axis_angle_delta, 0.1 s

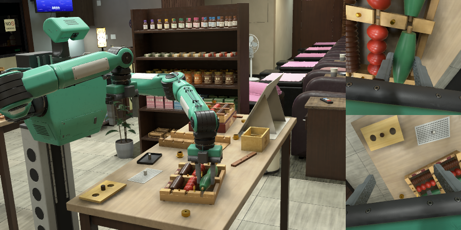R 489 -111 271, 0 0 -100, 0 100 0, 110. L 753 -14 56, 0 0 -100, 94 33 0, 36. Base. Camera 1425 -1107 608, -57 78 -24, 81 58 -5

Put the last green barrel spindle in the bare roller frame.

right position: 0.0 0.0 0.0; rotation: -0.89 -0.46 0.01 0.1
left position: 0.0 0.0 -1.4; rotation: 0.71 -0.69 0.16 0.1; gripper: 0.0
base: 0.0 0.0 0.0
